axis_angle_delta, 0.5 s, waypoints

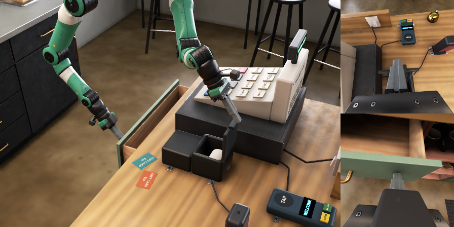R 107 -111 87, 51 42 -75, 64 -77 0, 0. L 565 153 440, 43 37 -82, 64 -76 -1, 0. Base. Camera 1508 -505 1270, -74 33 -58, 41 91 -1

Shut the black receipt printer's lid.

right position: 8.8 7.6 0.0; rotation: 0.69 -0.73 0.00 1.6
left position: -3.5 -2.8 -3.0; rotation: -0.37 -0.76 -0.53 0.4; gripper: 0.0
base: 0.0 0.0 0.0
